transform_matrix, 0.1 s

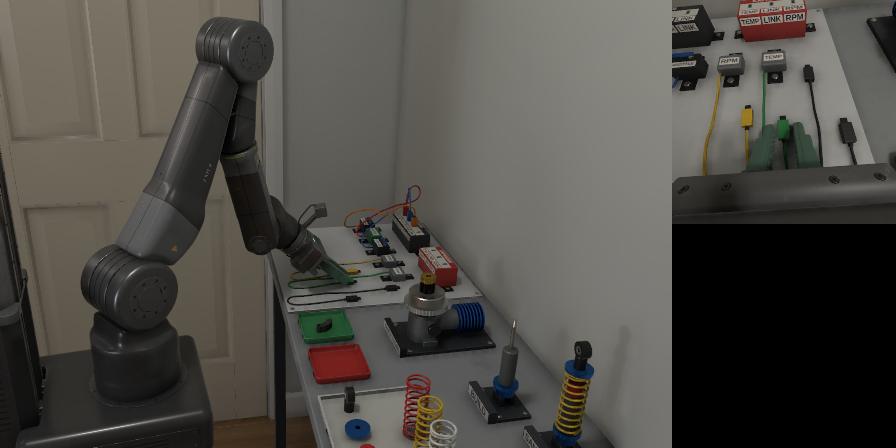R 500 187 848, 75 -9 -66, -11 -99 0, 21. Base. Camera 67 -1015 1503, 30 87 -39, 95 -32 2
matrix: 0.655 -0.111 0.748 0.500 -0.070 -0.994 -0.086 0.187 0.753 0.003 -0.658 0.848; gripper: 0.021
base: 0.000 0.000 0.000

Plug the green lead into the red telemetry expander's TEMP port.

matrix: 0.654 -0.110 0.749 0.503 -0.070 -0.994 -0.084 0.187 0.753 0.003 -0.658 0.843
